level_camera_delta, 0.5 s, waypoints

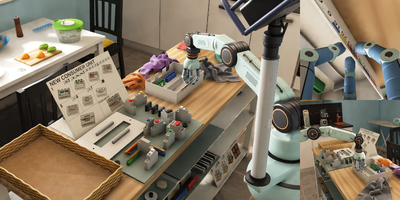R 225 999 1744, 0 100 0, -10 0 -100, 17, tips 0 -16 147, 14 8 147, -15 8 147. Base. Camera 1074, 0 54 84, 100 0 0

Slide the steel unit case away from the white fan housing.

R500502500500500500483t500509500i490495499m509495500
